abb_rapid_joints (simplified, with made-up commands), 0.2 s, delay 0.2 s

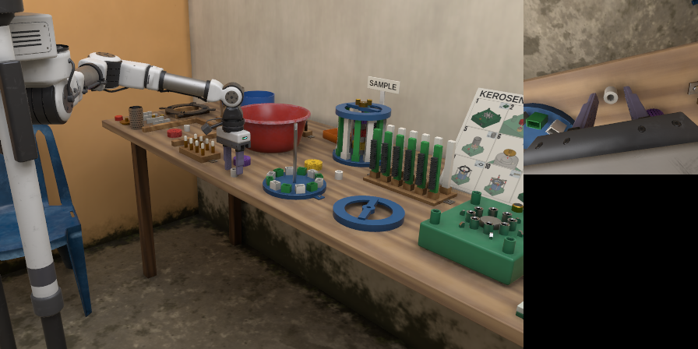R joints -44 91 102 92 88 78 140, 784 -13 26, -1 -1 -100, 13 99 -1, 46. Torso joints 645. Base. Camera -231 -1063 558, 69 63 -35, 68 -74 0
MoveAbsJ [-43.9,91.2,102.2,91.7,88.1,77.8,140.4], v10, fine, tool0;
g_MoveTo 46.3;
Set_torso [644.9];
Set_base [0.0,0.0,0.0];

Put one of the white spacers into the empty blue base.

MoveAbsJ [-44.0,91.2,102.3,91.7,88.3,77.6,140.3], v10, fine, tool0;
g_MoveTo 36.3;
